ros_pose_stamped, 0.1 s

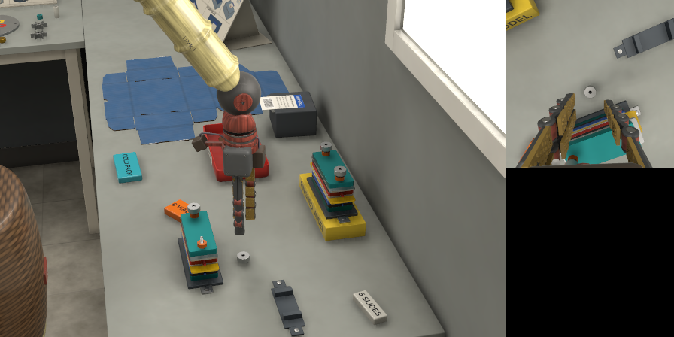R 599 13 109, 0 0 -100, -34 -94 0, 44. Base. Camera 361 -1373 1059, 16 84 -51, 98 -19 -1
pose: {position: {x: 0.5991, y: 0.0125, z: 0.1093}, orientation: {x: -0.985, y: 0.173, z: -0.001, w: 0.000}}
gripper: {position: 0.0442}
base: {forward: 0.0000, left: 0.0000, turn_left: 0.000}

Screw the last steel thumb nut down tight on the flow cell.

pose: {position: {x: 0.5999, y: 0.0112, z: 0.0815}, orientation: {x: -1.000, y: 0.004, z: -0.004, w: -0.002}}
base: {forward: 0.0001, left: 0.0000, turn_left: 0.000}
